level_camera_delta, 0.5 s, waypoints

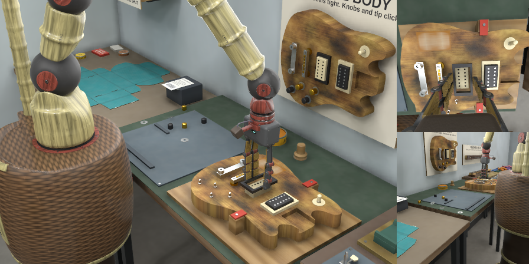R 151 770 1159, -1 100 0, 58 0 -82, 51. Base. Camera 1695, -1 47 88, 100 2 0

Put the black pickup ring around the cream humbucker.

R500500502500500500491 B500500500
